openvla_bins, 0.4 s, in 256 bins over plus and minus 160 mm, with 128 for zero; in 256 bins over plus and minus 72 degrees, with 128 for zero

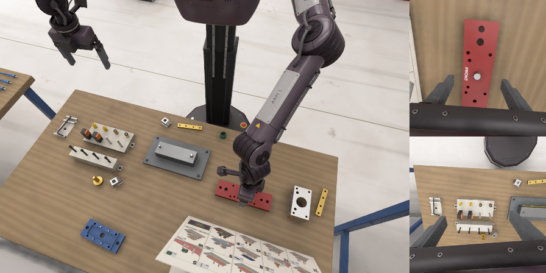R -366 -234 751, 3 49 87, 98 14 -11, 110. L 139 188 813, 3 50 87, 31 -83 46, 82. Base. Camera 857, -3 -49 -87

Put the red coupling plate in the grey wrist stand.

128 128 128 128 128 128 255 127 135 139 128 128 128 190 128 128 128
